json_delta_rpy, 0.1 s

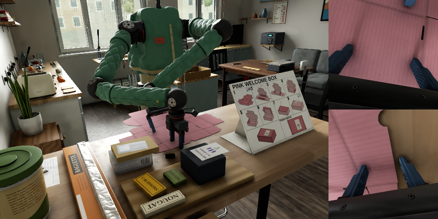R 870 -270 15, -7 -1 -100, 99 14 -7, 60. L 702 -262 18, 58 8 -81, 14 -99 0, 110. Base. Camera 1709 -649 526, -87 34 -36, 38 92 -5

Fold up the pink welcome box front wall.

{"right": {"position": {"x": -4.0, "y": -0.7, "z": 0.1}}, "left": {"position": {"x": 0.8, "y": 0.4, "z": -0.2}}}
